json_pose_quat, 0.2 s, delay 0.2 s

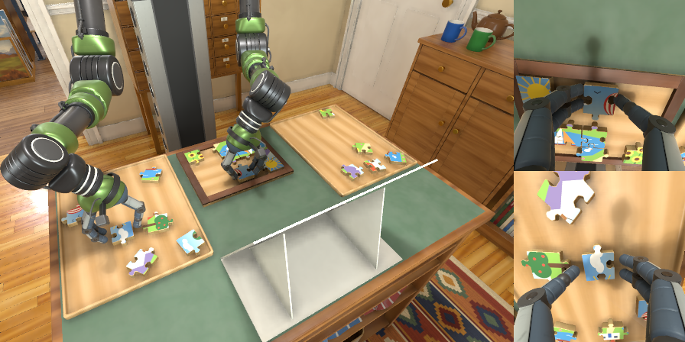R 562 -358 33, 1 0 -100, -5 -100 0, 57, tips 0 -37 145, 12 37 147, -12 37 147. L 527 -22 38, 0 0 -100, 1 -100 0, 41, tips 0 30 145, 12 -29 146, -12 -29 146. Base. Camera 1061 -284 585, -64 36 -68, 48 88 2
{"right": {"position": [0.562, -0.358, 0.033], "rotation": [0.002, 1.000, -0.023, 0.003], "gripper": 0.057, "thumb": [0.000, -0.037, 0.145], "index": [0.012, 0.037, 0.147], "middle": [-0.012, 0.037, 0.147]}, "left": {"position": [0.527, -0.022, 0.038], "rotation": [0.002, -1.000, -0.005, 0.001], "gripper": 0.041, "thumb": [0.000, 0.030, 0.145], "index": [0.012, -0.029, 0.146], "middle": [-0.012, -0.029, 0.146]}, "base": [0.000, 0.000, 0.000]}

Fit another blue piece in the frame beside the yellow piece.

{"right": {"position": [0.562, -0.358, 0.023], "rotation": [0.005, 1.000, -0.023, 0.001], "gripper": 0.049, "thumb": [0.000, -0.032, 0.145], "index": [0.012, 0.031, 0.147], "middle": [-0.012, 0.031, 0.147]}, "left": {"position": [0.527, -0.021, 0.027], "rotation": [0.000, -1.000, -0.005, 0.001], "gripper": 0.026, "thumb": [0.000, 0.027, 0.145], "index": [0.012, -0.027, 0.146], "middle": [-0.012, -0.027, 0.146]}}
